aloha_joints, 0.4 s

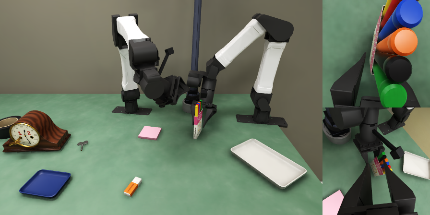R joints 34 12 96 77 40 48, 209 -16 191, -48 61 -64, 41 79 45, 28. L joints 88 -4 140 34 118 -109, 189 41 35, 48 -13 -87, -24 -97 1, 40. Camera 871 71 464, -86 -23 -46, -23 97 -5
[1.529, -0.064, 2.436, 0.602, 2.067, -1.897, 0.53, 0.593, 0.205, 1.677, 1.347, 0.693, 0.840, 0.38]

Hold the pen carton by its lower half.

[1.524, -0.067, 2.455, 0.588, 2.067, -1.897, 0.53, 0.593, 0.205, 1.677, 1.347, 0.693, 0.840, 0.38]
